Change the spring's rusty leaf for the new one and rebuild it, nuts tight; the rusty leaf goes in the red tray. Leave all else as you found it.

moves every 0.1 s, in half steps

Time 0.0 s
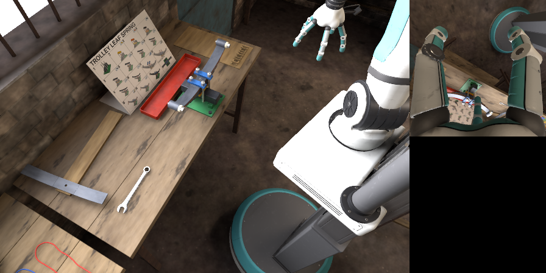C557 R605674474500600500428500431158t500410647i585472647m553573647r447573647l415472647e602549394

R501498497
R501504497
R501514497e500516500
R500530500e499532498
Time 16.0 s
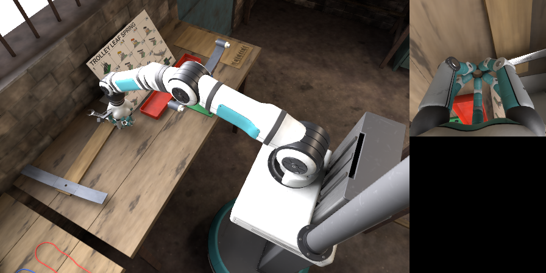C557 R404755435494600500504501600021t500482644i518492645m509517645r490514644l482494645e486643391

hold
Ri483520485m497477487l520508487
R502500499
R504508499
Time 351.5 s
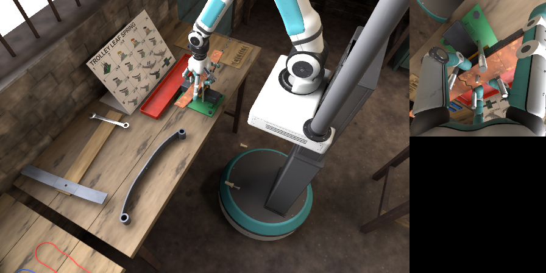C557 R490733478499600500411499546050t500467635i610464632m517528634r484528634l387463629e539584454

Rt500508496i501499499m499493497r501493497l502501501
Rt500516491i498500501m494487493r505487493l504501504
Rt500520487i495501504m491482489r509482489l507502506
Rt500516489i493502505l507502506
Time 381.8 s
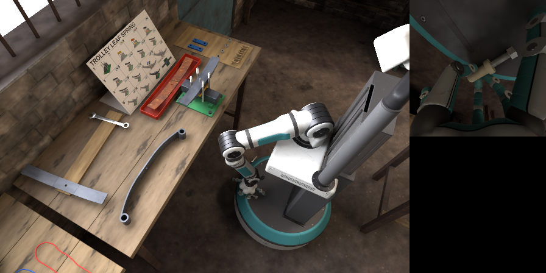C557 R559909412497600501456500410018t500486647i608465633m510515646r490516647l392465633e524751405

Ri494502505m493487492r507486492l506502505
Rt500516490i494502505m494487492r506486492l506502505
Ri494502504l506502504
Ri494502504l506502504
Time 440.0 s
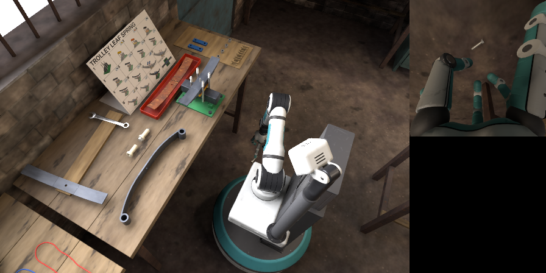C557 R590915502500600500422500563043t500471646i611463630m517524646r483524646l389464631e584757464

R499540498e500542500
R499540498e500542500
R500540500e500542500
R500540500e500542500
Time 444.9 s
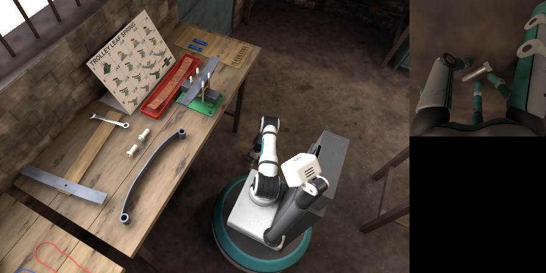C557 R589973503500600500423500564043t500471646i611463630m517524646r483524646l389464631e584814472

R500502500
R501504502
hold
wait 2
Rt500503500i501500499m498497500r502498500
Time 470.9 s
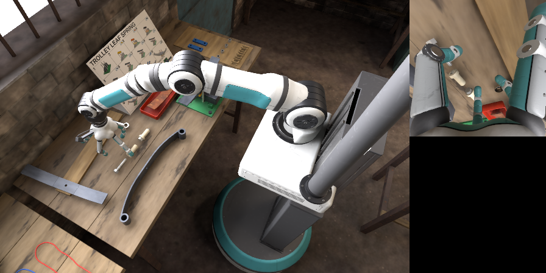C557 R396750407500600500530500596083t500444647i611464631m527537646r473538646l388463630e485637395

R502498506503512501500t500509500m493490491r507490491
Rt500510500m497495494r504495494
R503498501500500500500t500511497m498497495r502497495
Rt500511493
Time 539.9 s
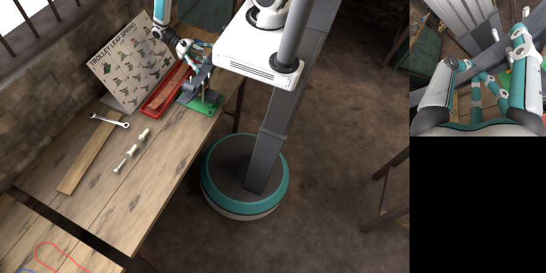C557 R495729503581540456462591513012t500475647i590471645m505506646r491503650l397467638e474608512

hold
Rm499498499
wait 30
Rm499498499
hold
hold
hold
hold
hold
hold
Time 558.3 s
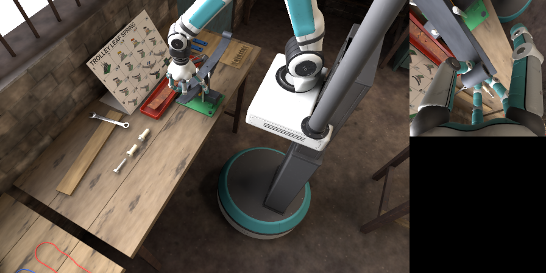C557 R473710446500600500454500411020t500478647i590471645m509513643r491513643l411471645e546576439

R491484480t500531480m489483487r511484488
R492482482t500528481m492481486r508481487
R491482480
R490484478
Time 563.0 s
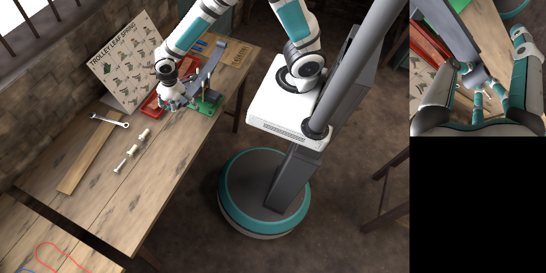C557 R465718430502600505453506412019t500480646i589471645m508514644r492514644l411471645e534582432

Rt500526483m500476486r501478486
hold
R503494501502500499500
hold
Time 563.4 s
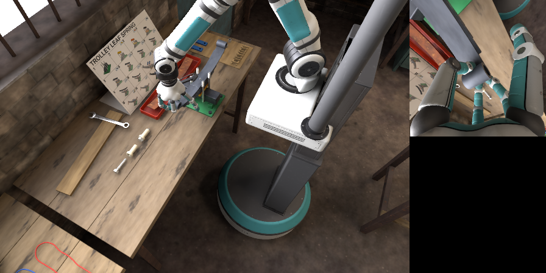C557 R465718430503600506453507412019t500480646i589471645m508514644r492514643l411471645e534582432

hold
hold
R503500501496500501500t500520489m497482490r504484491
Rt500507497m500494498r500494498
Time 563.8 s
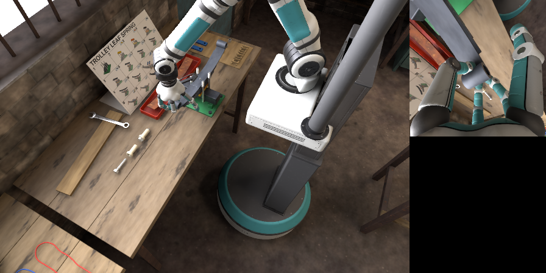C557 R465718430503600506453507412019t500480646i589471645m508514644r492514643l411471645e534582432

Rt500499500m501500500r499500500
hold
Rt500499499m501500499r499500499
hold
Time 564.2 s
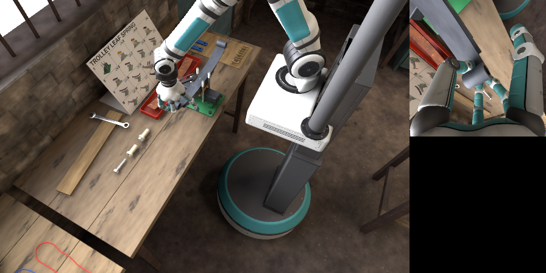C557 R465718430503600505453506412024t500477647i589471645m509517645r492517644l411471645e534582432

Rt500497500m502501499r498501499
Rt500493500i508497496m506504500r494505500l492497496
Rt500490500i515495491m510508501r490509501l487496492
Rt500493500i516495490m511509501r488509502l487496492
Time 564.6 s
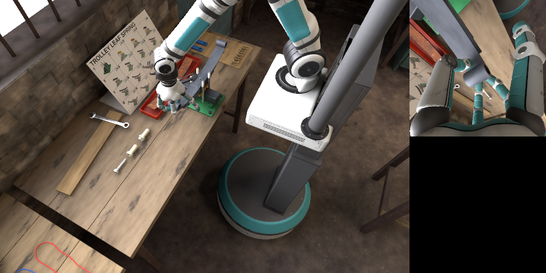C557 R465718430503600505453506412038t500471646i595469642m514522645r486522644l405469642e534582432

Ri514496490m509508501r491507502l487496491
Ri510497492m502503501r498502501l491497493
Ri507498494m499500501r501499501l492498494
Ri505498496l495498496
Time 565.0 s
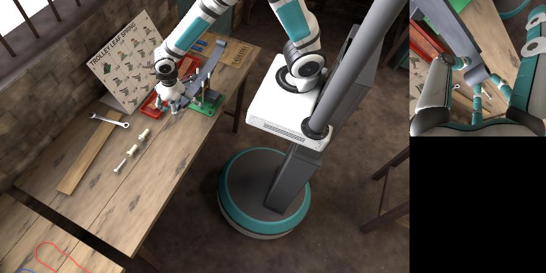C557 R465718430503600505453506412052t500467646i610464632m521528646r479528646l392465633e534582433

Rm498498500
Rm499499500l497499497
hold
R504496501
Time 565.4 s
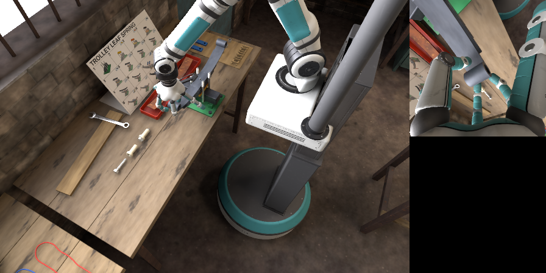C557 R465718430503600505453506412049t500467646i613463629m519527646r480526647l388464630e534582432

R504486501497500503500
R505472502495500504500l500500501
R506456506493498504500
R503448516493498504500l500500501
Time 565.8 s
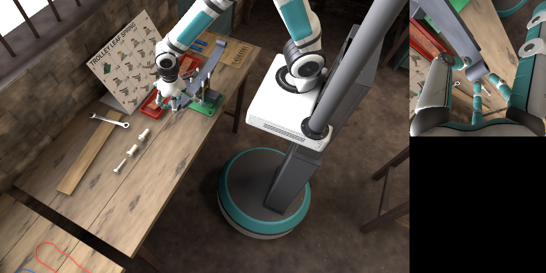C557 R465712430500600502454502411049t500467646i613463629m519527646r480526647l387463629e539579434

R503462552
R502484588
R502496605l499500499
R503498609
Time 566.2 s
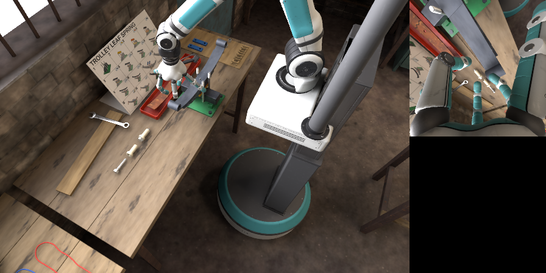C557 R465708447499600500454499411049t500467646i613463629m519527646r480526647l389464631e542578439

R503498607
R505498606l498499498
R505500606
R503498607
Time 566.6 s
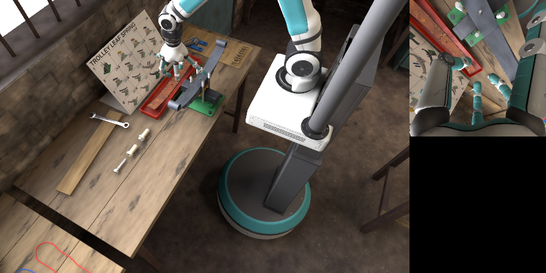C557 R465708470499600499454499411049t500467646i613463629m519527646r480526647l388464630e541579448

R503498607l499500499
R503498607
R503498607
R503500607
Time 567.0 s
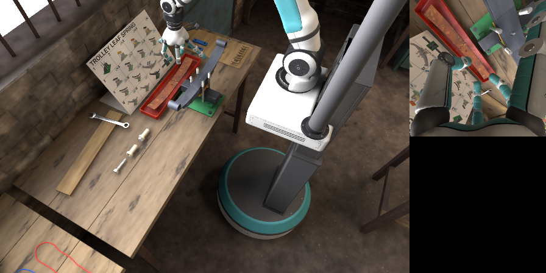C557 R466708494499600499454499411049t500467646i613463629m519527646r480526647l389464631e538583457

R505504606l498499498
R504510604
R503530596
R502552580l499500499
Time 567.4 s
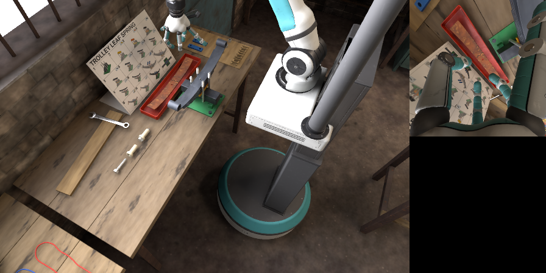C557 R466711516499600499454499411049t500467646i613463629m519527646r480526647l387463629e534589468

R503572546
R503580514
R508568497
R512550492
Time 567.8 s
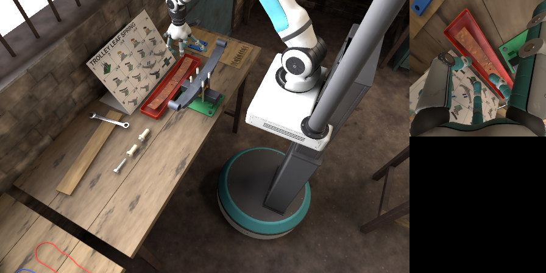C557 R466727523500600500454499411049t500467646i613463629m519527646r480526647l387463629e528598475

R514538491
R513530494
R509516497
hold
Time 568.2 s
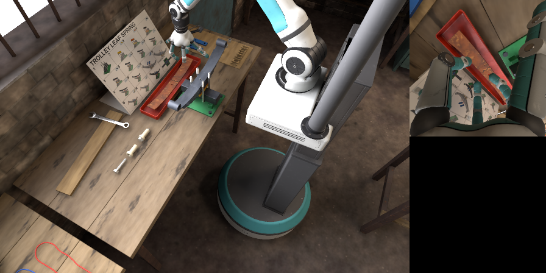C557 R469734521499600500454500411049t500467646i613463629m519527646r480526647l387463629e527600477

hold
hold
hold
R504494499
R507492496
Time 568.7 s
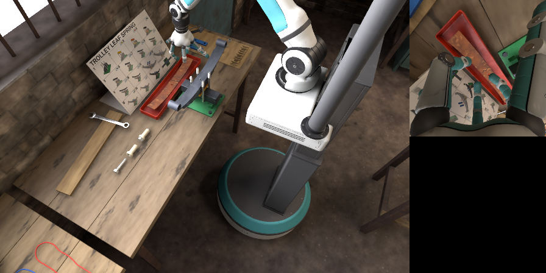C557 R469734521499600500454500411049t500467646i613463629m519527646r480526647l387463629e527599476

R511494494
R509494497
R508496497
R508498497i499501501
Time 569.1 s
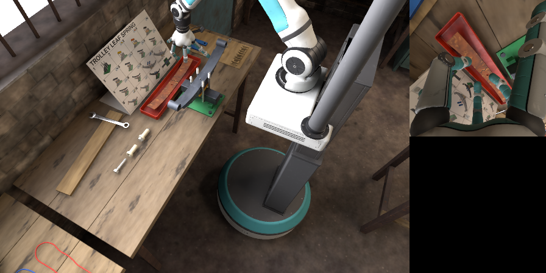C557 R470733520499600500454500411049t500467646i612463630m519527646r480526647l387463629e528598476

R508498497
R508498497
R508500497i503500498
R508500497i504500496
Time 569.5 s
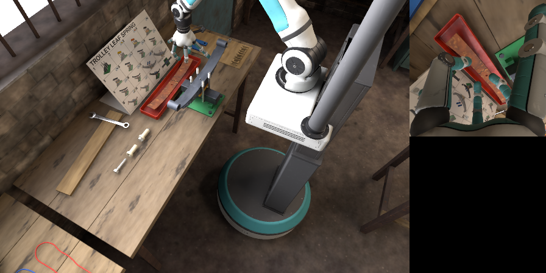C557 R471733520499600500454500411049t500467646i609464632m519527646r480526647l387463629e528598476

hold
Ri503500497
Ri505499495
Ri506499494
R502498499
Ri507498493
R502496499t500498500i507498492m501501500r499502500
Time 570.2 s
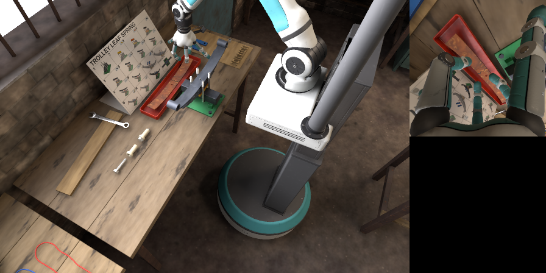C557 R472733520499600500454500411049t500467646i609465633m519527646r480526647l387463629e529597476

R495488504t500494500i508498492m503504500r497504500
R487476506t500491500i508498492m505507500r495507500
R487454506t500491500m506508500r495508500
R496436506500506500500t500494500i503499497r496506500
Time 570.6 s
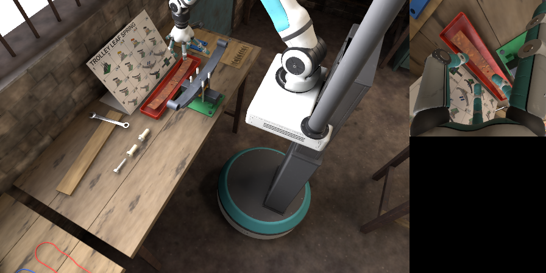C557 R469726521499600500453500412067t500458646i613464629m524533647r476533647l387463629e530596474

R523438499501530502500i501499499
R550454491503554503500
R560474490503564503500i500499500
R562488489503568503500
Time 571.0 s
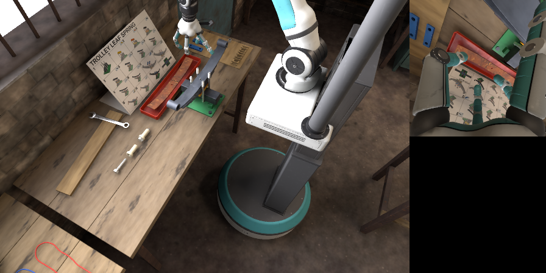C557 R479717519497600503422500437072t500456646i613463629m526535647r474536647l387464629e538587470

R561496488505568502500i499500501
R561496488505568502500
R560494490505568502500
R560494490504568501500
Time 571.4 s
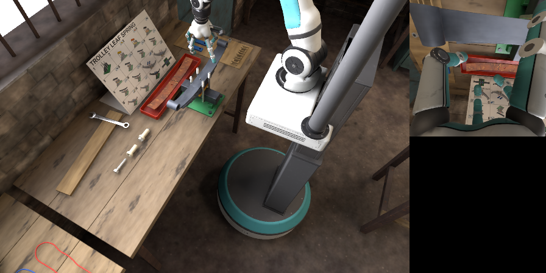C557 R492717517498600508401499485072t500456646i613463629m526535647r474536647l387464629e546582465

R561496488506568498500
R560498490506568498500
R556502491506564498500
R550508491504556499500
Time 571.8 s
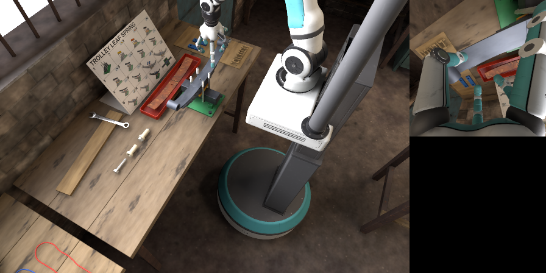C557 R505717515504599512406500534072t500456646i613463629m526535647r474536647l387464629e551578462

R534514495502538499500
R521520499501520497500
R511514501
R504504501
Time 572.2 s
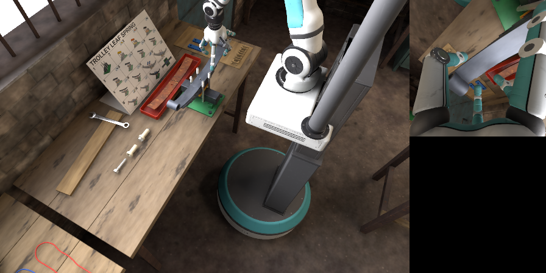C557 R508720515507599512412501547072t500456646i613463629m526535647r474536647l387464629e551579463

hold
hold
R503510503
R504522505501500502500
R503524503
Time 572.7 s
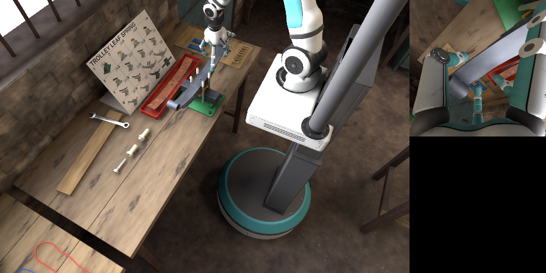C557 R509723515507599512411500547072t500456646i613463629m526535647r474536647l387464629e549580465

R503520501
hold
R504502499
hold
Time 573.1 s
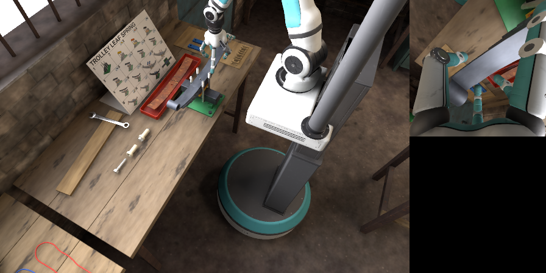C557 R509726515506599512411500546072t500456646i613463629m526535647r474536647l387464629e548581466

hold
hold
Rt500503500m498497500r502497500
Rt500507500m496494500r504494500
Rt500510500m494492500r506491500
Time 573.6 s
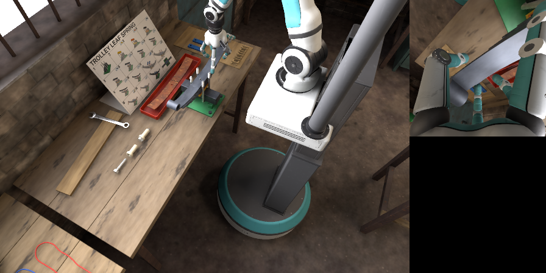C557 R509726515506599512411500546063t500461646i613463629m524532647r476532647l387464629e548581466

Rt500511500m493491500r507490500
Rt500511500m493491500r507490500
Rt500501499m498498500r501499499
Rt500504497i499501501m499498498r502496497l502500502
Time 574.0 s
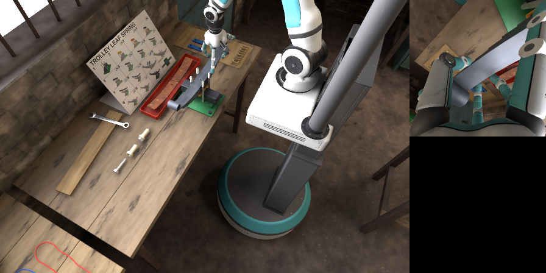C557 R509726515506599512411500546050t500467647i613463629m519527647r481527648l387464629e548581466

Rt500508495i496502503m497494496r505493495l505501505
Rt500514494i494502506m494490495r507489495l506502505
Ri494502505r507489495l506502505
Rt500513495i494502505m495491496l506502505
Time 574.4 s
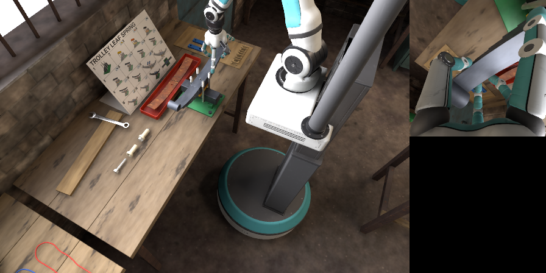C557 R509726515506599512411500546045t500469645i607465635m517525645r483525645l393465634e548581466

Ri494502505r505490496l506502505
Ri494502504l506502505
Ri494502504m496490496l506502504
Ri494502504r505489496
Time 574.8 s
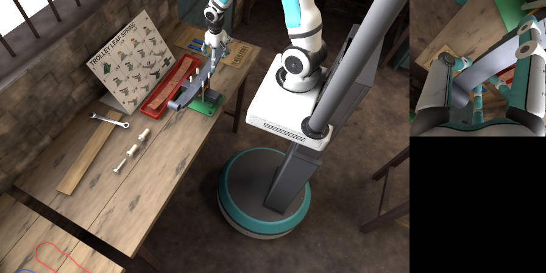C557 R509726515506599512411500546045t500469645i599468640m517525645r483525645l400468640e548581466

Ri493502504l502501501
Rr504489496l503501502
Rl505502503
Ri496502502
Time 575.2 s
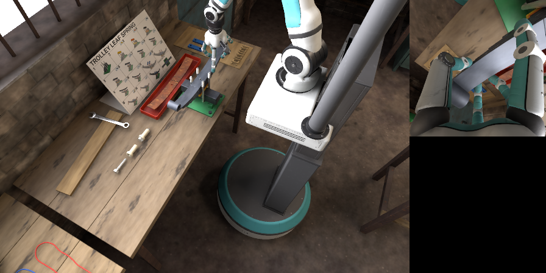C557 R509726515506599512411500546045t500469645i595468642m517525645r482525646l404469642e548581466

hold
Ri496502502m497490497l502500501
Ri496503502l502500501
hold
R500498500
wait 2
Rt500510496i498502501m498492497r503492497
Rt500504499i499501500m499497499r501497499
Rt500499500i500501500m500501500r500501500
Ri500501500
Rt500499500i500501500m501501500r499501500
hold
Rt500497500i500501501m502502500r498502500
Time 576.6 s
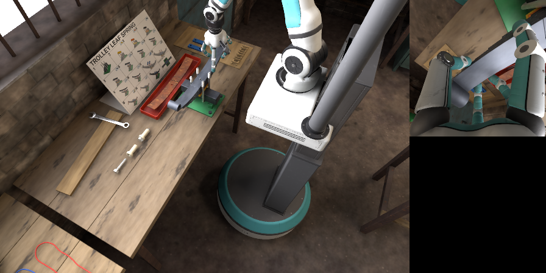C557 R509726515506599512411500546049t500466646i592468643m518526646r481526646l408470644e548581466

Rt500493500i504500498m505506500r496505500l493498496
R502498499t500493500i511499494r496506500l488496492
Rt500496500i518497488m504505500r496505500l485495489
Ri519496487l487496490
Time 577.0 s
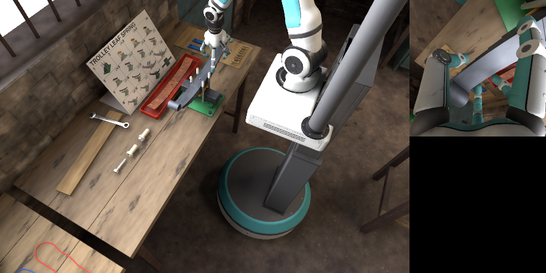C557 R509726515506599512411500546063t500460646i602467638m522532646r477532646l398467638e548581466

Ri510497492l490497492
Ri505498496
Rl497499497
hold
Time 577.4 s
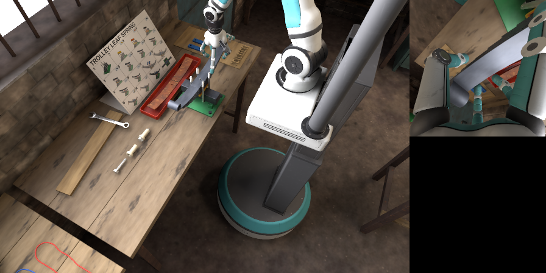C557 R509726515506599512411500546065t500460646i613463629m523533646r476533646l388464630e548581466

Rl499500499
hold
hold
R501482497t500503500m499498500r501498500
R501464496t500506500m497495500r503495500
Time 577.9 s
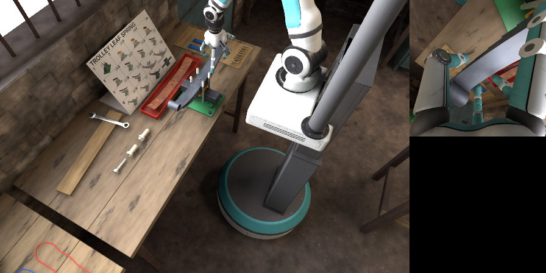C557 R508724515506599512411500547064t500460646i613463629m523533646r476533646l387463629e549581465

R500450494t500509501m495492501r505493501
R499442496500498500500t500510500m494491500r507491500
R492434513498488501500t500502499m499498499r502498499l501500501
R483432536498472501500t500508497i498501502m496494498r505494498l504501504
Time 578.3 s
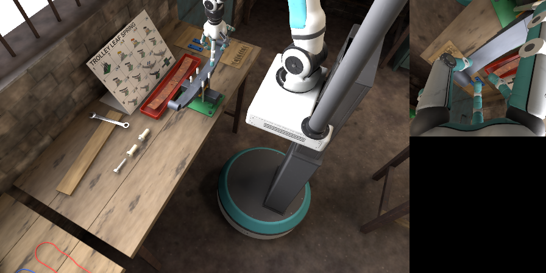C557 R507712516505599512410499543045t500470646i613463629m518525646r482525646l387463629e555576459

R472452560496450499500t500502500i499500500m499498500r501498500l499500500
R462476581494434500500t500501500m500499500r500499500l500500499
R456492595492426501500t500505498i498500501m497496498r503496498l501500501
R455498598494422500500t500500501i502499499m500500501r501499501l499499499
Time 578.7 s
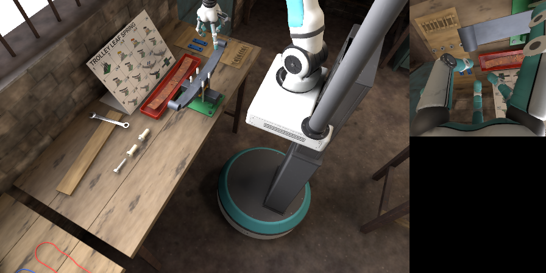C557 R499705532500600509400500498040t500473645i611464630m517523645r483523645l390464632e552580466

R454500596494422500500t500502500i501500500m499499500r501498500l498499498
R454498596496422499500t500505498i497501503m497496498r503495498l501500500
R456506595495422498500t500498501i501500500m500500501r500501501l498500498
R457518591497424497500i501500499r499502501l498500498
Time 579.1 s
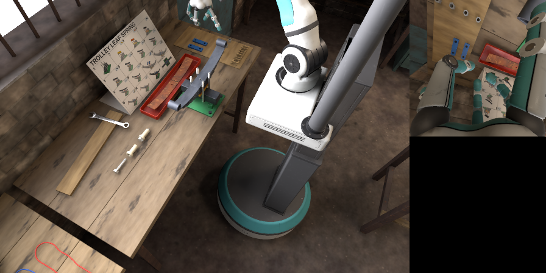C557 R489706553498600503418500442032t500477644i610464631m515520644r486519645l390464631e544592482

R461542579497432497500
R468564566497444499500
R478586546500462500500
R489598523502478499500
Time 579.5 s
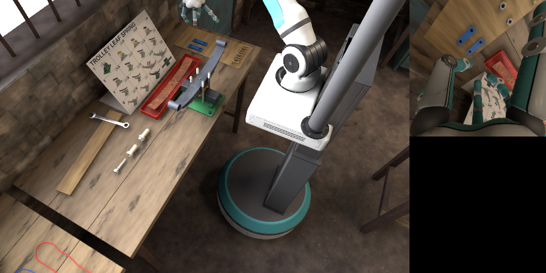C557 R481720568500600499450499414039t500472647i613463629m516522647r484522646l387464629e535610496

R496604508
R500604500
R501600497
R501590497
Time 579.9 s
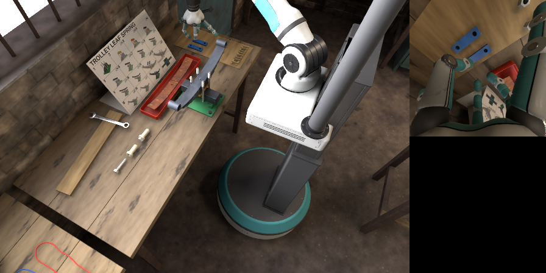C557 R481743570500600499453500412039t500472647i613463629m516522647r484522646l387464629e531623502

R501568497
R501544497
R501520497
hold
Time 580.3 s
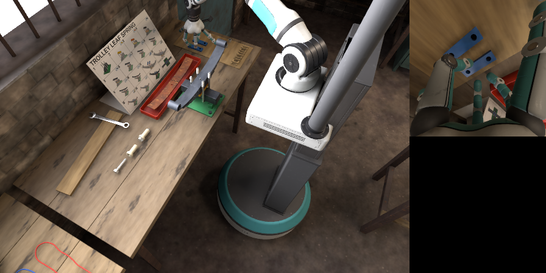C557 R481754570500600500453500412039t500472647i613463629m516522647r484522646l387464629e529630504

hold
hold
R502508499500498500500
R504518499
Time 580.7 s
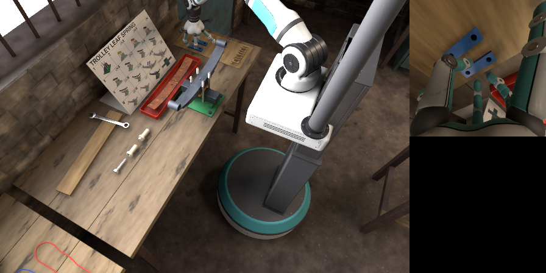C557 R481756570500600500454500411039t500472647i613463629m516522647r484522646l387464629e529631504

R505522496
R503518497
R502514499
R502512499
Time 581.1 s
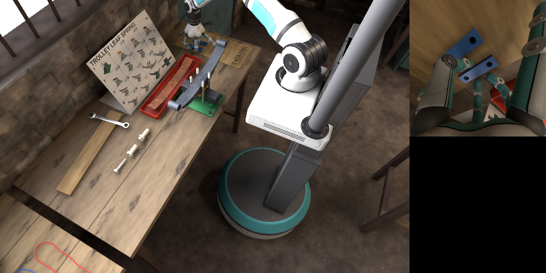C557 R481760570500600500454500411039t500472647i613463629m516522647r484522646l387464629e529634505

R501508497500498500500
hold
hold
Rt500502500m499499500r501499500
Rt500505500m497496500r503496500
